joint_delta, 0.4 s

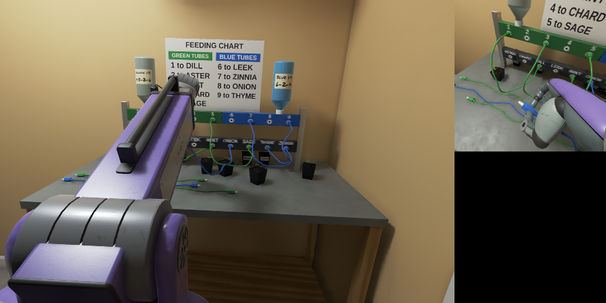R joints -23 110 31 20 -80 14, 532 309 192, -30 35 -89, 92 36 -17, 0, tips 19 37 104, 19 58 103, 7 32 72, -8 29 68, -17 30 61. Torso joints 570. Base. Camera -114 -226 402, 88 39 -28, 42 -91 3

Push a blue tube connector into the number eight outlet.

R553548532431470634500t502517487i504483488m500500500r500500497l501500502
